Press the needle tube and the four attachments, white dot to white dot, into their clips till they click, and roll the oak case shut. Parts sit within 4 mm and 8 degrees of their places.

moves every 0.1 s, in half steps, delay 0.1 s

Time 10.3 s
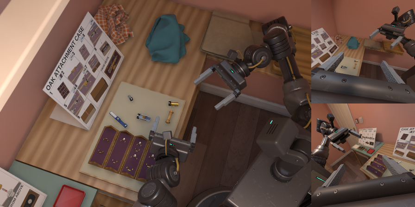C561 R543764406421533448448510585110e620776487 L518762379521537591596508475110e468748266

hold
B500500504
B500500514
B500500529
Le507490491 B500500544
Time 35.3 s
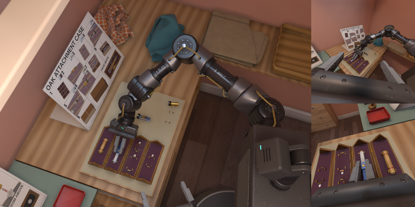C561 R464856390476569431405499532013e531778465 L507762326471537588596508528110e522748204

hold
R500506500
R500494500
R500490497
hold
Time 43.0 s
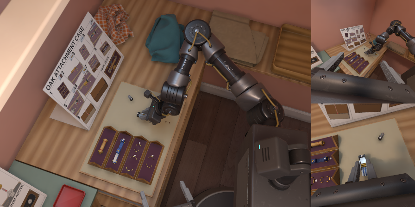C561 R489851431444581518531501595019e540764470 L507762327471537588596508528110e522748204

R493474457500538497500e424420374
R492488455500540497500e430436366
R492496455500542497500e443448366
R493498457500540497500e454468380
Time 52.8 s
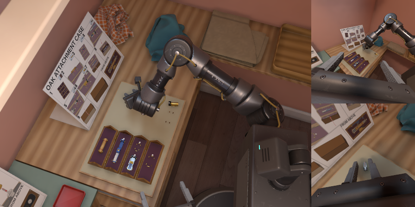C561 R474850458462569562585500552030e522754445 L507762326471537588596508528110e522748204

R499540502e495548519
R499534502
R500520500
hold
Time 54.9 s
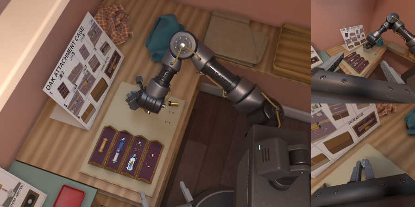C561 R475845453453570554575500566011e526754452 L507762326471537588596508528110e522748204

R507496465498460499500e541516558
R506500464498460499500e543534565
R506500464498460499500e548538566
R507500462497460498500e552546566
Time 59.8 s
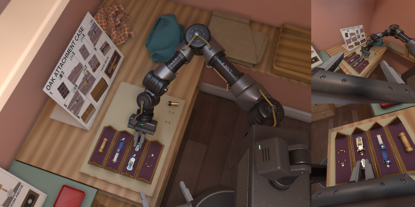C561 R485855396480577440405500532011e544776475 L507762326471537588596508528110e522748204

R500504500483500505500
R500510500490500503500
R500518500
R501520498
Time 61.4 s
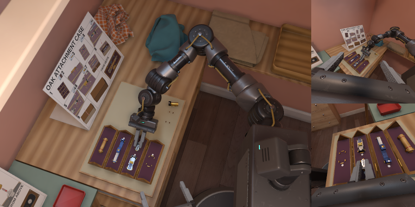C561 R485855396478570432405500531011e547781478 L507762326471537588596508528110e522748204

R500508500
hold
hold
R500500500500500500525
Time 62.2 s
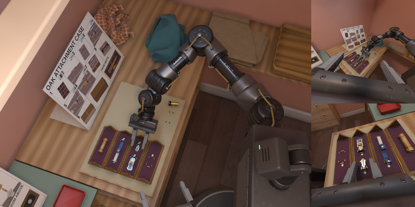C561 R485856396478569431405500531036e547782478 L507762326471537588596508528110e522748204

R500492500
R503484502500502500500
R507470508503506500500
R512458517504512498500e528472517
R519452528504520498500e543464523
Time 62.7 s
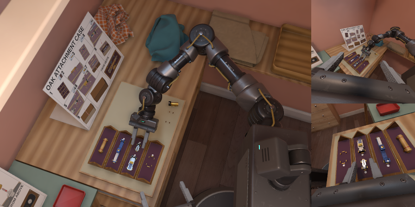C561 R485853397476570432406500533036e549780479 L507762326471537588596508528110e522748204

R529458538507526498500e555472528
R535472546508532496500e559482526
R536486551509534495500
R538496553509536492500
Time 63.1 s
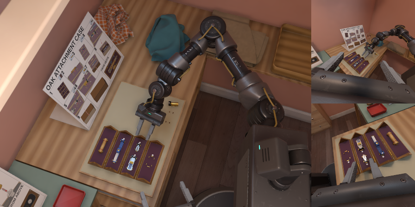C561 R490844404466573441413500549036e559774484 L507762326471537588596508528110e522748204

R538498555509538492500
R539500554509538492500
R539500554509538492500
R539500554509538492500
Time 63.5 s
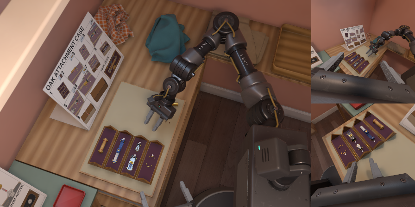C561 R498844415456578456429500570036e571774489 L507762326471537588596508528110e522748204

R538502555507538491500
R535500556506538489500
R534500557506538489500
R530500559506538489500
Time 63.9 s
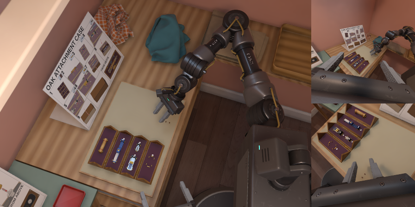C561 R506844426452583472450500587036e580774491 L507762326471537588596508528110e522748204

R527500562506538489500e525490504
R530500562504538488500
R531502560504538488500
R535508553501536488500
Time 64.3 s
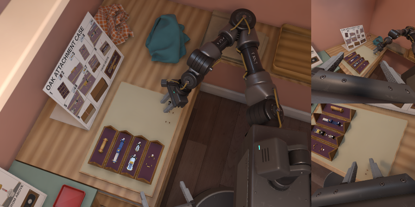C561 R513844439452587488476500597036e586773492 L507762326471537588596508528110e522748204

R535516546501532488500
R536524531502526491500
R534528519501520493500
R524524509501514496500
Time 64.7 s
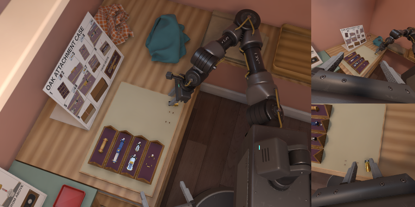C561 R520847448457590499498500600036e590775493 L507762326471537588596508528110e522748204

R512520507
R505512504501502498500
hold
hold
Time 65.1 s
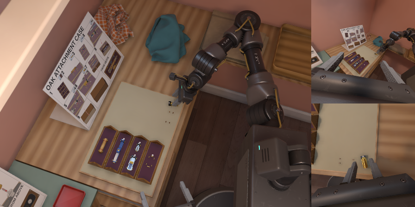C561 R523851450459591502505500600036e591777493 L507762326471537588596508528110e522748204

hold
hold
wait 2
R499518502
R497534500
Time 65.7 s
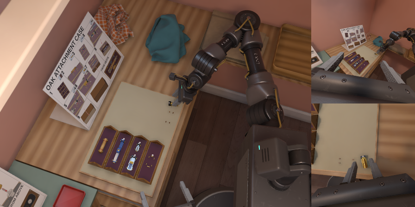C561 R523851450459591502505500600036e591777493 L507762326471537588596508528110e522748204

R499538502
R499532502
R500520500
hold
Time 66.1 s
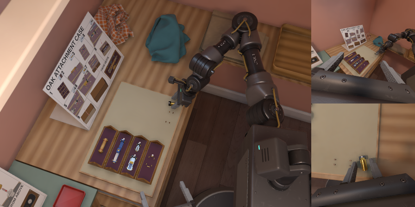C561 R523858450460591502505500600036e590779493 L507762326471537588596508528110e522748204

hold
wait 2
R500500500500502500464
hold
R500500500500500500500
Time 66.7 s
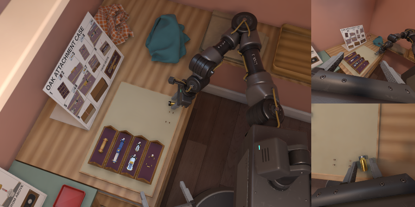C561 R523859450459591502506500600030e589779493 L507762326471537588596508528110e522748204

hold
hold
hold
R500498500
R501490498
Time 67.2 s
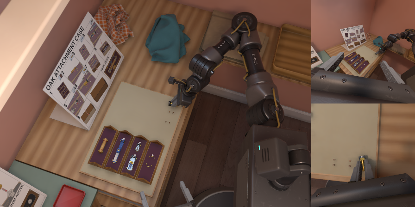C561 R523859450459591502505500600010e589779493 L507762326471537588596508528110e522748204

R496476499500502500500
R473454509500508500500
R448436515501516498500e452452490
R436438503500524497500e425434479
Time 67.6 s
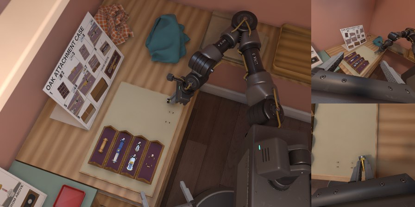C561 R519852451459591504509500600010e588777493 L507762326471537588596508528110e522748204

R438454482500532497500e401432468
R450476460500536497500e385436452
R459490445500538497500e373442438
R468498437501540498500
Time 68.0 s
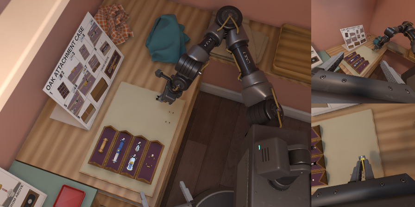C561 R508844446463592512531500595010e570764487 L507762326471537588596508528110e522748204

R475500432498540499500e382446417
R484500429498540499500e392440405
R493498428497540498500e406446400
R502498430498540496500e417454399
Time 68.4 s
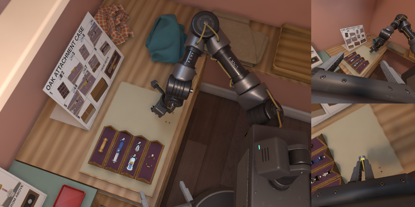C561 R503844433469593521557500582010e545753470 L507762326471537588596508528110e522748204

R508498432498540496500e430452394
R512500436498538499500e444458400
R518500438498540499500e452472409
R523500442497540498500e461484423
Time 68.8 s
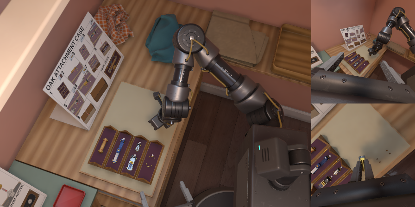C561 R505844419477593528577500564010e529743449 L507762326471537588596508528110e522748204

R522500446497540498500e469488432
R510500449497540498500e473492438
R495500448498540499500
R484500449497540500500
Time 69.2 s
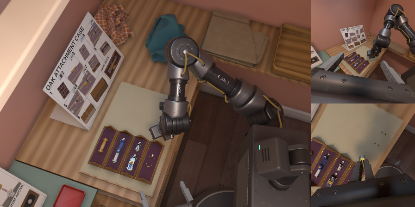C561 R507844408487594531592500539010e522740434 L507762326471537588596508528110e522748204

R482500448497540500500
R482498448496538499500
R482500448496538499500
R482500448497540500500e491494444
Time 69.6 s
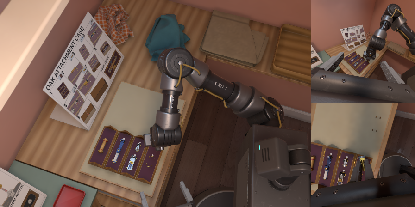C561 R504844398495595532599500515010e517741423 L507762326471537588596508528110e522748204

R481500450497540500500e494488439
R481502450497538500500
R483510451497534500500
R485528460497530500500
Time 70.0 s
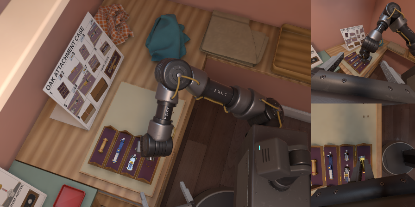C561 R500844386505595530599500484010e515741413 L507762326471537588596508528110e522748204

R488542470497524500500
R494542482499516502500
R497532490499508502500
R499518494
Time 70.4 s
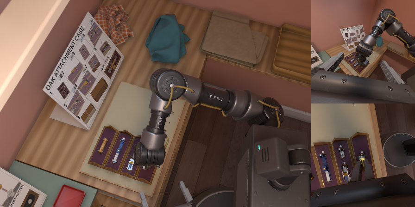C561 R498852381509595528595500469010e511749408 L507762326471537588596508528110e522748204

hold
hold
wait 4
R502506504
R502512507
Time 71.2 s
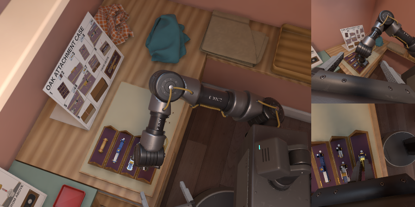C561 R498853380509596528595500469010e510751407 L507762326471537588596508528110e522748204

R503514505
R500510503
R500506503
R500502503
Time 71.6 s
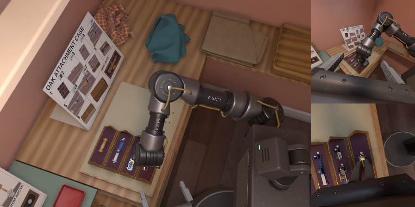C561 R498856381509596528595500469010e510752408 L507762326471537588596508528110e522748204

R502500504503500500500
R502500504
R502502504508500499500
R502502501512500497500
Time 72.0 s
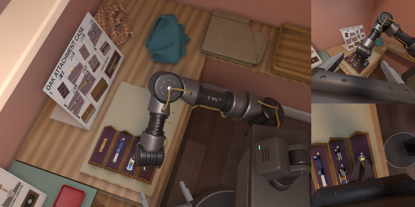C561 R498856382509595529595500469010e510753408 L507762326471537588596508528110e522748204

R502504501515500494500
R500504500514500496500
R500514500
R500524500e495514483
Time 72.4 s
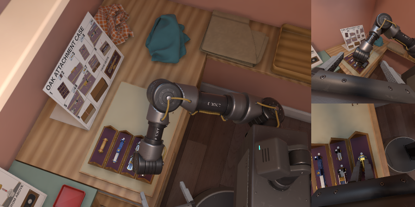C561 R498857382512592538595500469010e509754400 L507762326471537588596508528110e522748204

R500528500
R500530503
hold
R500526503
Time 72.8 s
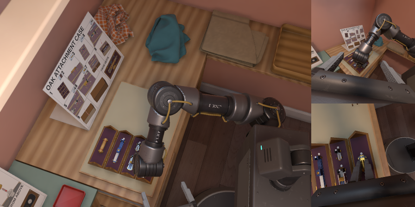C561 R498857382512591539595501469010e508754398 L508762326471536588596508528110e522748204

R500510503
R502494501
R502490501
R500490500
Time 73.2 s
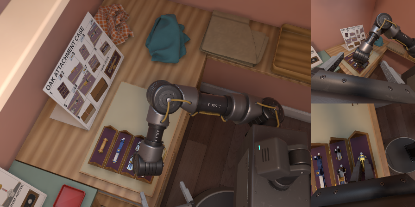C561 R498857382512592538595500469010e509754399 L506763326471537588596508528110e522748204

R500492500
hold
R500498500
hold
hold
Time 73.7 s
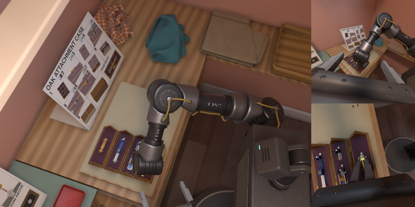C561 R498856382512592538595500469010e509753399 L507762326471537588596508528110e522748204

R500504500
R500508500
hold
R500502500501500498500
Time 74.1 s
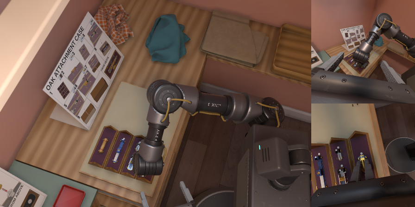C561 R498857382512592538595500469010e509754399 L507762326471537588596508528110e522748204

R500500500
hold
hold
R500500500500500500512
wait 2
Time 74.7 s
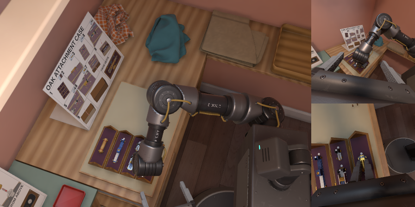C561 R499857382513591539595500469010e509754399 L507762326471537588596508528110e522748204

hold
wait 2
R500496500
R500490500500498500500
R500474497500494500500
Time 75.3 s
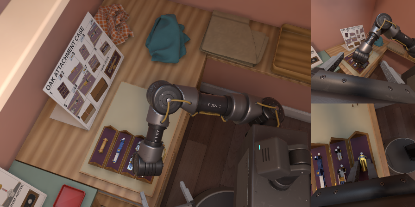C561 R498857382513591539595500469022e509754399 L507762326471537588596508528110e522748204

R499458494502488501500
R499448492503482500500
R497450488504474498500e523450467
R495462483507466498500e525452456
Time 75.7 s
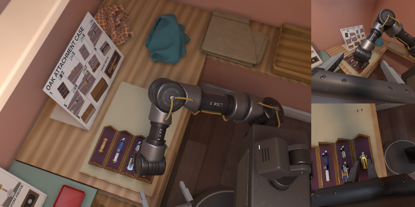C561 R498849381509591540597500477022e511748397 L507762326471537588596508528110e522748204

R496478482508462499500e519468454
R496490482507462501500e512484459
R494498482507462501500
R495500483507462501500
